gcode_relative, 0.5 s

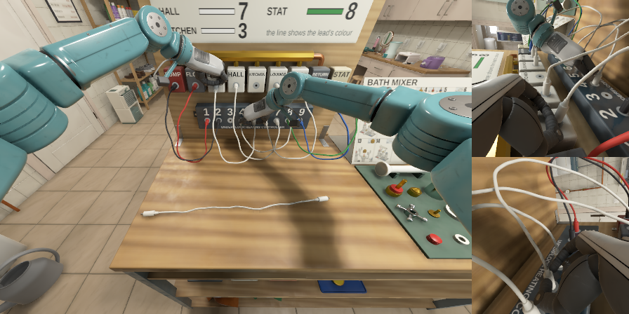R 740 -67 110, 62 -5 -78, -1 100 -8, 6, tips 19 32 106, 18 61 108, 6 44 65. L 753 68 249, 68 -6 -73, 0 100 -8, 0, tips 19 -41 104, 20 -50 104, 6 -45 63. Base. Head 0 41. Camera 197 0 413, 75 0 -66, 0 -100 0

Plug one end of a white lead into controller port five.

T1 G91 G1 X0.0 Y0.0 Z0.0 A0.0 B0.0 C0.0 S6.3
T2 M100 (thumb) -3.0 14.1 11.3
T2 M100 (index) -3.5 -12.9 10.7
T2 M100 (middle) 0.1 1.2 10.6
